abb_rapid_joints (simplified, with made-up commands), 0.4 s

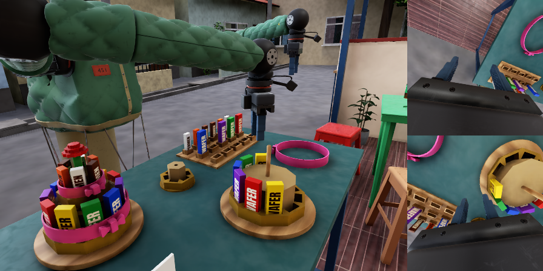R joints 98 26 -101 97 -85 81 27, 788 7 150, 1 0 -100, 68 -74 1, 34. L joints 97 73 -87 103 -86 99 -143, 716 540 267, 0 0 -100, 12 -99 0, 74. Torso joints 629. Base. Camera 1057 -617 391, -56 76 -34, 81 58 -4
T_ROB_R: MoveAbsJ [97.7,25.9,-101.5,96.7,-84.9,80.7,27.1], v10, fine, tool0;
T_ROB_R: g_MoveTo 34.1;
T_ROB_L: MoveAbsJ [97.2,73.3,-87.4,102.8,-86.1,98.6,-143.3], v10, fine, tool0;
T_ROB_L: g_MoveTo 74.0;
Set_torso [629.0];
Set_base [0.0,0.0,0.0];

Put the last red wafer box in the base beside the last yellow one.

T_ROB_R: MoveAbsJ [97.7,19.9,-100.5,100.4,-85.2,80.7,25.5], v300, fine, tool0;
T_ROB_L: MoveAbsJ [97.2,73.3,-87.4,102.9,-86.2,98.6,-143.2], v10, fine, tool0;
